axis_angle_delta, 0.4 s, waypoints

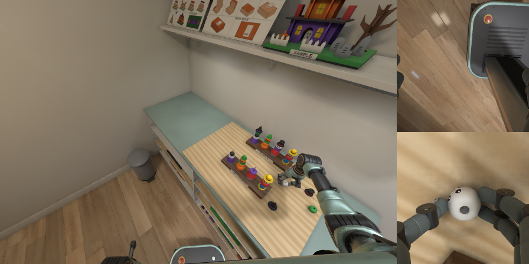R 444 -546 833, 0 0 -100, 34 94 0, 30, tips 0 -24 145, 12 23 147, -12 23 147. L 125 249 806, 0 0 -100, -1 -100 0, 126, tips 0 75 145, 12 -74 147, -12 -74 147. Base. Camera 133 -6 1614, 70 -4 -71, -5 -100 0

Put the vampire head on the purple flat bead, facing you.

right position: 0.0 -0.1 -0.2; rotation: -0.77 -0.61 -0.18 0.1; gripper: 1.2; thumb: 0.0 2.2 -0.9; index: 0.0 -1.7 -0.5; middle: 0.0 -1.7 -0.6
left position: 0.0 0.0 0.0; rotation: -0.34 0.94 -0.06 0.1
base: 0.0 0.0 0.0
